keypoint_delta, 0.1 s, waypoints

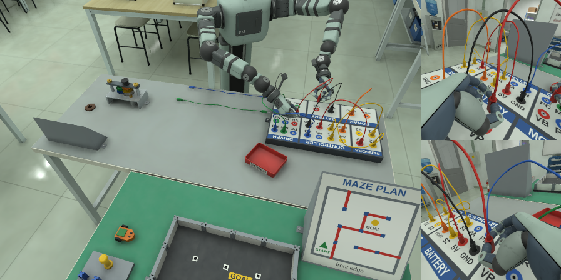R 336 829 922, 83 56 -1, -2 1 -100, 2, tips 14 28 90, 15 48 91, 5 38 53, -8 36 47. L 441 830 1004, -61 54 -58, -69 0 73, 2, tips 14 -28 90, 16 -48 91, 5 -38 52, -8 -36 47. Base. Camera 925, -4 73 69, 100 5 0

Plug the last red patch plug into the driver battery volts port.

R500520504500499488501497497t500506497i501492496m500500500r500500500 L498520503507499490501497497t500493496i500506497m500500500r500500500 B500500500
